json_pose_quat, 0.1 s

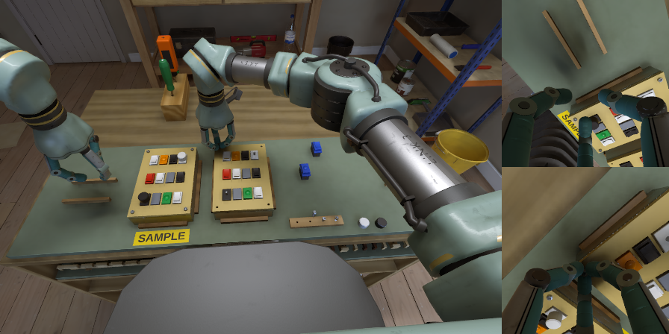R 572 56 83, 0 0 -100, -95 -30 0, 4, tips 0 -11 147, 8 4 147, -9 4 147. L 446 325 148, 0 0 -100, 100 -1 0, 37, tips 0 27 146, 23 -14 147, -23 -14 147. Base. Head -4 52. Camera 101 -2 579, 61 -4 -79, -7 -100 0
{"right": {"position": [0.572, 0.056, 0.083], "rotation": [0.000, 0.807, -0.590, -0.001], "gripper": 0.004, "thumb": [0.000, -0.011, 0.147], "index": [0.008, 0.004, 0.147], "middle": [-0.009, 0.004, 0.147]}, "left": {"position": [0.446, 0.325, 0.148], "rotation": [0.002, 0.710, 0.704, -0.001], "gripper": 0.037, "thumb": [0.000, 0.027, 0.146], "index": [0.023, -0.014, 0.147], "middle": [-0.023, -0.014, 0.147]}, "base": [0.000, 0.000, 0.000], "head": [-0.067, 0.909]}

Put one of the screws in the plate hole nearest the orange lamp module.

{"right": {"position": [0.572, 0.056, 0.079], "gripper": 0.000, "thumb": [0.000, -0.011, 0.146], "index": [0.008, 0.004, 0.146], "middle": [-0.009, 0.004, 0.146]}, "left": {"thumb": [0.000, 0.026, 0.146], "index": [0.022, -0.013, 0.146], "middle": [-0.023, -0.013, 0.146]}}
